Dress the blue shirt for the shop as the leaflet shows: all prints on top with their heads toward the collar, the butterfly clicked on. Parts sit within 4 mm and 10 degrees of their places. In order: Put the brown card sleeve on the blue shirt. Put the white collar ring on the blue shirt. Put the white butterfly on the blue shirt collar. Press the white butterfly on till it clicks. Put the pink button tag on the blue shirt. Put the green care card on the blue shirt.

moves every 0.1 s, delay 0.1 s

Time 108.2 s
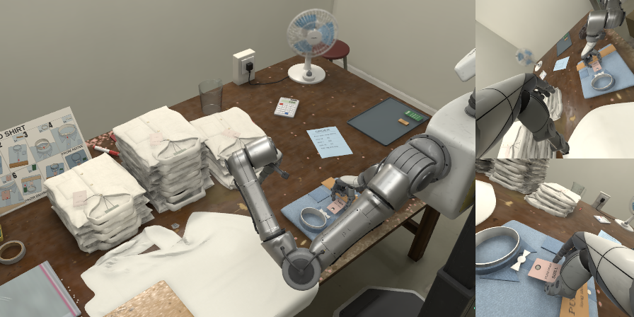C541 R604831565483598488444501583029t513518634i516578635m507547578r489544569e712799565 L528757523481597514451503413104t509510633i525388635m506387635r489387631e547760436

R501500501
R500501500
R500501500
R501500499
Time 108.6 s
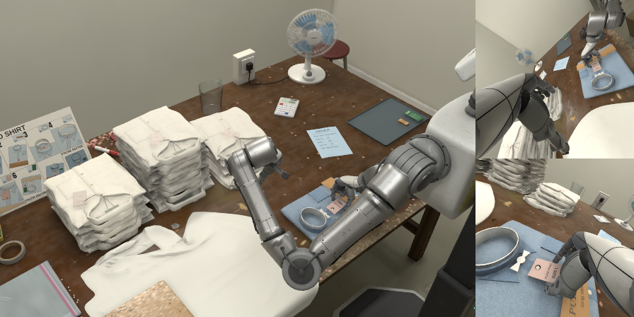C541 R603831565483598488444500583029t513518634i516578635m507547578r489544569e712799565 L528757523481597514451503413104t509510633i525388635m506387635r489387631e547760436

R502500499
R502500499
R502500499
R502500500
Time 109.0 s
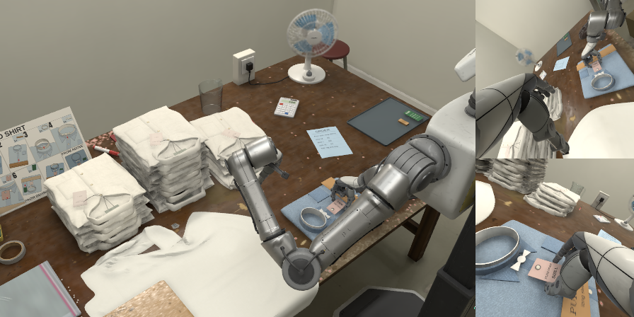C541 R604832565482598488444500583029t513518634i516578635m507547578r489544569e712799565 L528757523481597514451503413104t509510633i525388635m506387635r489387631e547760436

R502500501
R502500501
R501500501
R500500501
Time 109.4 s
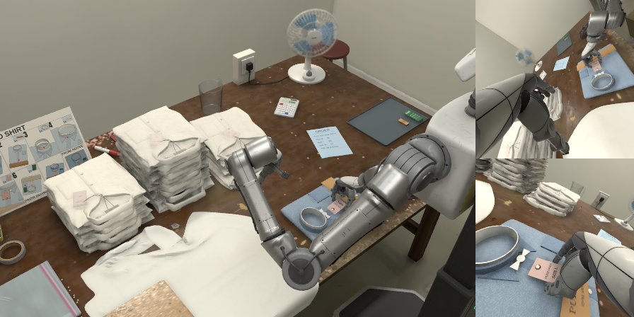C541 R604832565482598488444500583029t513518634i516578635m507547578r489544569e713799565 L528757523481597514451503413104t509510633i525388635m506387635r489387631e547760436

hold
R500500500
R500500499
hold
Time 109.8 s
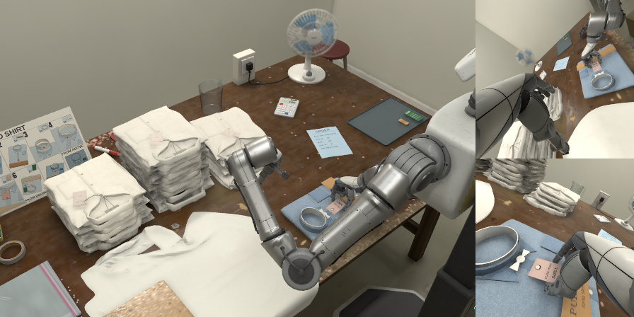C541 R603832565482598488444500583029t513518634i516578635m507547578r489544569e713799565 L528757523481597514451503413104t509510633i525388635m506387635r489387631e547760436

R502499499i500499500
Rt500501500
Rt500499500i500501500
hold
